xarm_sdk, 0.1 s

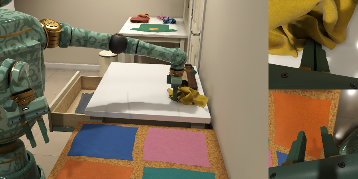R 447 -137 971, 37 1 -93, -65 -71 -27, 28. L 498 639 847, 0 1 -100, 49 -87 -1, 2. Base. Camera 1109 -621 1461, -52 76 -38, 82 57 2
right.set_servo_cartesian([447.1, -137.1, 971.0, -164.0, -15.3, -46.6])
right.set_gripper_position(218)
left.set_servo_cartesian([497.5, 639.2, 847.0, -179.7, 0.0, 29.3])
left.set_gripper_position(15)
base.move(0.0, 0.0, 0.0)

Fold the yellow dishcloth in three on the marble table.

right.set_servo_cartesian([446.9, -136.9, 971.3, -164.0, -15.3, -46.6])
left.set_servo_cartesian([490.2, 634.4, 862.3, -179.8, 0.0, 29.4])
left.set_gripper_position(34)
base.move(0.2, -0.1, 0.0)
